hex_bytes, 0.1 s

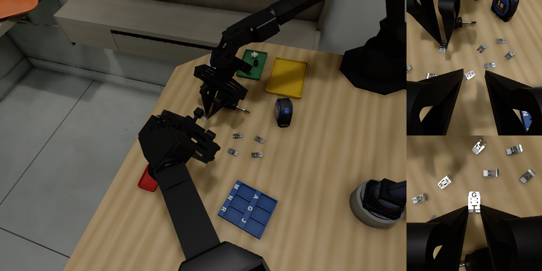R -22 581 452, -28 91 -29, -73 -1 69, 15. L -32 537 342, 39 80 45, 75 0 -66, 28. Camera 645, -6 84 54, 100 7 0

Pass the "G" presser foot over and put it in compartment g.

85A73F7ED8247FB7C0EC98147E682E800800800936
